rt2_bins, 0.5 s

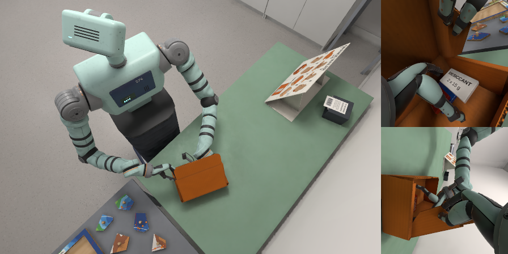R 443 -54 148, 79 20 -58, -13 98 16, 0, tips 13 37 102, 19 48 107, 3 47 104. L 482 -1 42, -14 -29 -95, -83 55 -4, 81, tips 13 16 100, 18 -95 101, 3 -96 102. Base. Camera 669 -64 1143, -37 20 -91, 55 83 -4

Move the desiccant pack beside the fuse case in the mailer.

0 128 128 128 128 128 128 255 128 128 128 128 128 128 128 128 128 130 113 129 116 146 158 0 128 128 128 128 128 128 128 128 128 128 128 128
